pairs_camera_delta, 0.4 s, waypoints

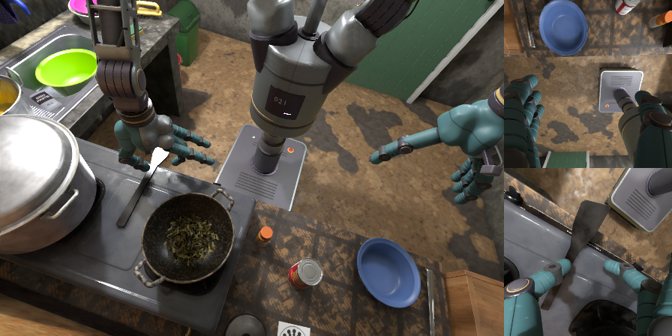R -312 -15 815, -9 51 86, 96 -17 20, 71, tips 0 -52 230, 37 165 206, 0 47 230, -37 165 206. L 463 10 657, -14 53 84, -94 -34 6, 202, tips 0 120 232, 37 -117 234, 0 -117 234, -37 -117 234. Camera 877, 14 -53 -84

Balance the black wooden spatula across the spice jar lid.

R: position x=-31 y=+19 z=-12 rotation rx=-2.6 ry=+9.1 rz=+15.0 grip=-29 thumb thumb_x=+0 thumb_y=+18 thumb_z=-23 index index_x=+0 index_y=+0 index_z=+0 middle middle_x=+0 middle_y=-11 middle_z=-20 ring ring_x=+0 ring_y=+0 ring_z=+0 | L: position x=+0 y=+0 z=+0
